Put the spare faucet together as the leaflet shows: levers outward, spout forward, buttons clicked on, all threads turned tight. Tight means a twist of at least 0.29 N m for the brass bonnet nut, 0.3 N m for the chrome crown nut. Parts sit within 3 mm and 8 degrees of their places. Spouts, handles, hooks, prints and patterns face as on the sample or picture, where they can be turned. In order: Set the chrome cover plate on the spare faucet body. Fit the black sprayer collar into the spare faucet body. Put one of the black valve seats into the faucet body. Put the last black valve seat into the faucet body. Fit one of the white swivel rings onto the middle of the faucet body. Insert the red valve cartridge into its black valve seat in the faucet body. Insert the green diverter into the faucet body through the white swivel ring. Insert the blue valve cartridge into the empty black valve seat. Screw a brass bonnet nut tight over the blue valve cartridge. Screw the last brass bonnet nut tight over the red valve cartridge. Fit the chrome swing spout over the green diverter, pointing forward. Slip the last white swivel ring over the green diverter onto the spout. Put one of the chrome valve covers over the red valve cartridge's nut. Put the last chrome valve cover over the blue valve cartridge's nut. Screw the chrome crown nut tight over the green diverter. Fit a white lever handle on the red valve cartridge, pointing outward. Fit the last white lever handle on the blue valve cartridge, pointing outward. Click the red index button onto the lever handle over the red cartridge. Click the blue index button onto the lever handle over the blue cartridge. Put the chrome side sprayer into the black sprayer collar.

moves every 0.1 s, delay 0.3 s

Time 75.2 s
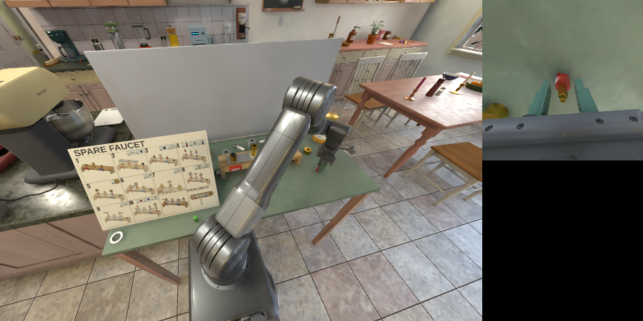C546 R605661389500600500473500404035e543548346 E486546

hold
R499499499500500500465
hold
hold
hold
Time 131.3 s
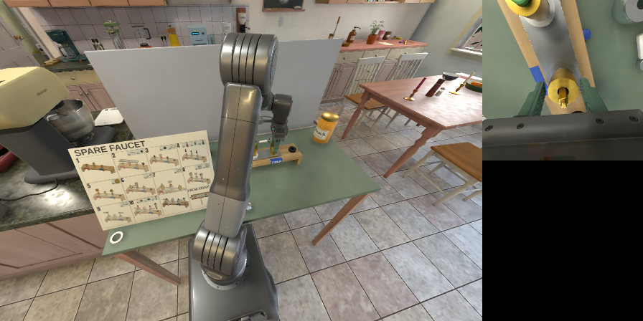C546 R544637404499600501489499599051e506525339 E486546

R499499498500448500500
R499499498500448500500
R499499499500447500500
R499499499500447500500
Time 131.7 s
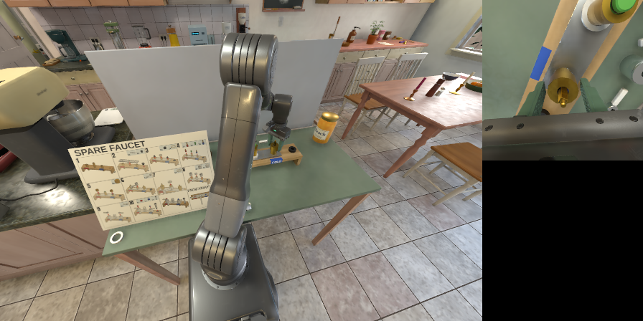C546 R544637404500600500423500564051e506525339 E486546

R499500499501448500500
R500499499501448500500
R500499499500448499500
R499499499500448499500
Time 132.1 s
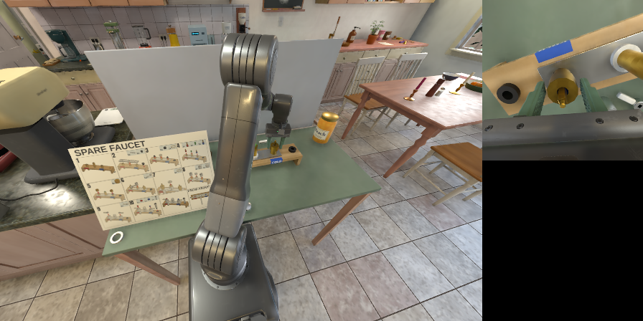C546 R544637404499600500400499491051e506525339 E486546

R498499498500448500500
R499499498501448500500
R500499499501447500500
R500499499500447499500
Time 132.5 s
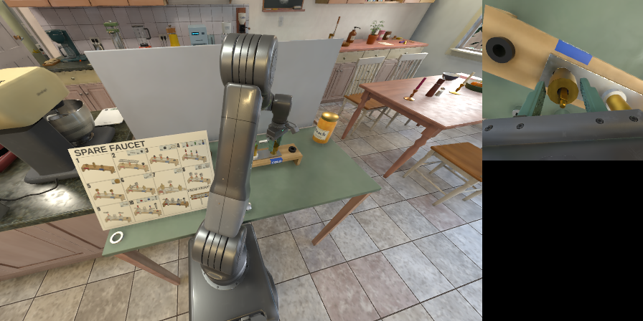C546 R544638404500600500435500424051e506525339 E486546

R499499499500448499500
R499499499500455500500
R499499498500465500500
R499499498500478500500
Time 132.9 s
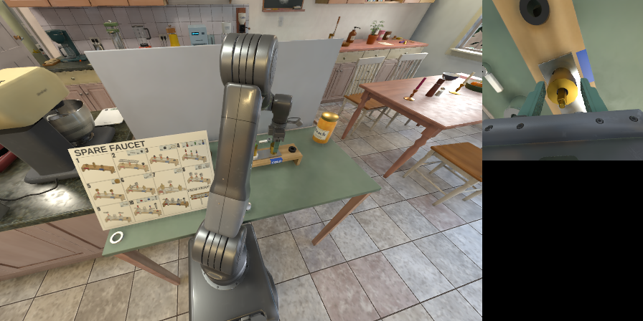C546 R544637404500600500497500400051e506525339 E486546

R499499499501491500500
hold
hold
R499499498500500500460
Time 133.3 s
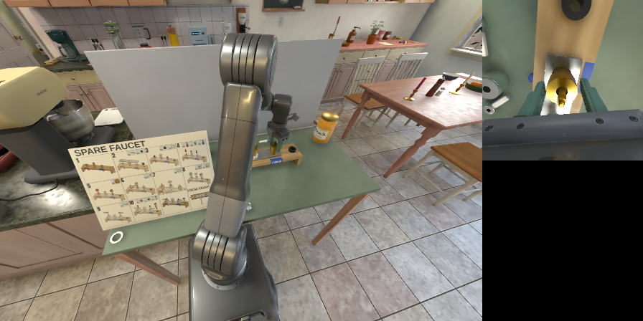C546 R544637404500600500549500413051e506525339 E486546

R499499499500500500460
R499499499500500500460
R499499499500500500460
R499499498500500500490
R499499498500514500490
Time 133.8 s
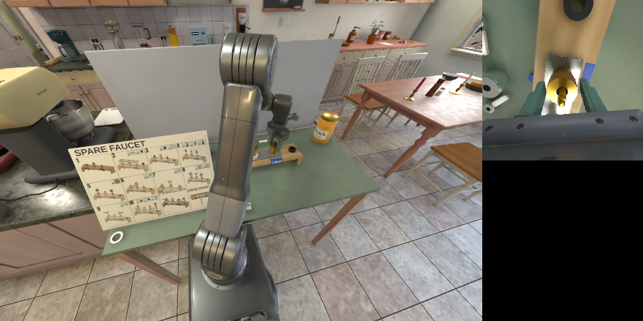C546 R544637404500600500550501413042e506525339 E486546

R499499498500535500490
R499499498500548500500
R499499498500551500500
R499499498500552500500
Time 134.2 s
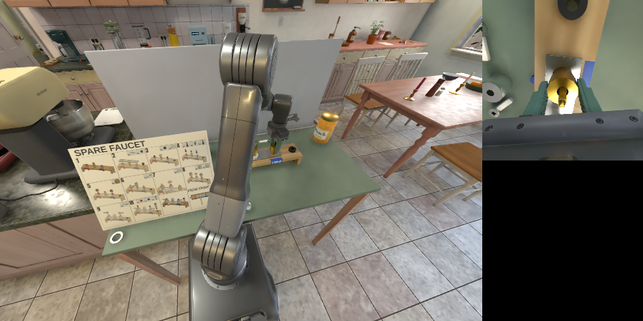C546 R544637404500600500543501410041e506525339 E486546

R499499498500553501500
R499499498500553501500
R499499498500552501500
R499499498500552501500
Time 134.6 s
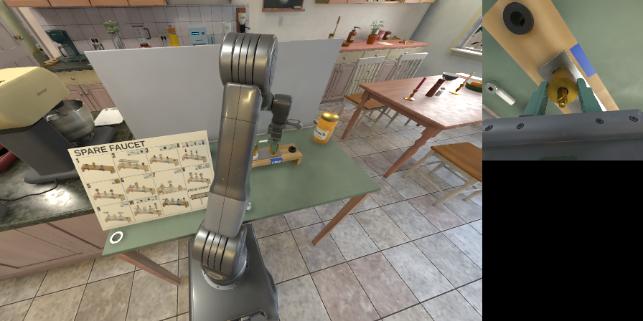C546 R544637404500600500471500404041e506525339 E486546

R499499498500552501500
R499499498500552501500
R499499498500553501500
R499499498500553501500
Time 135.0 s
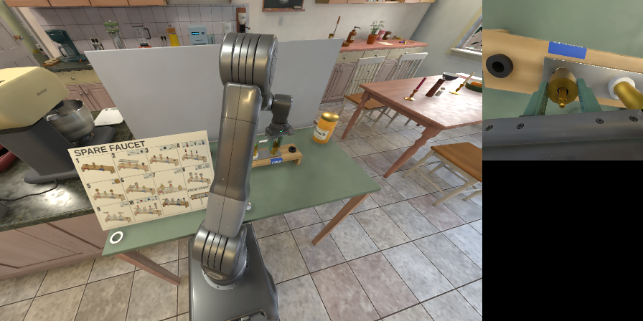C546 R544638404500600500408500461041e506525339 E486546

R499499498500552501500
R499499499500552501500
R500499499501553501500
R500499498501553501500
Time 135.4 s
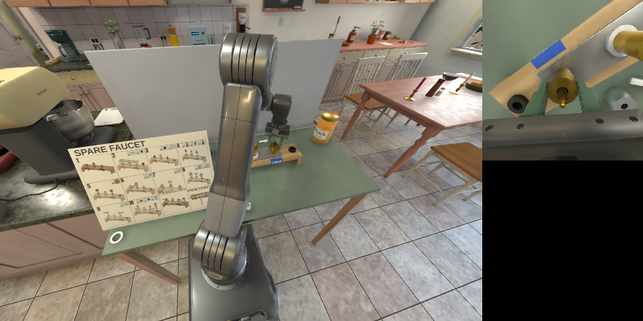C546 R544638404500600500404500527041e506525339 E486546

R500499498501552501500
R500499498501552501500
R500499498501552501500
R500499498501553501500
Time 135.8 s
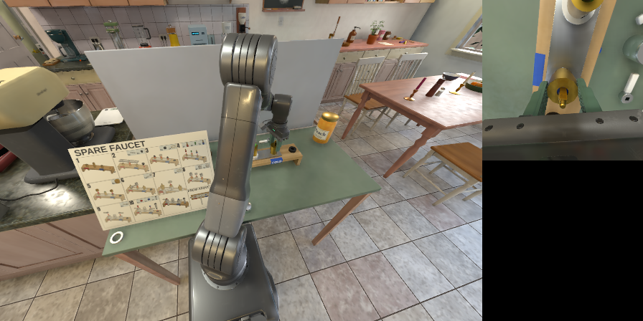C546 R544638404500600500459501591041e506525339 E486546

R500499498501553500500
R500499498501552500500
R500499498501552500500
R500499498501553500500
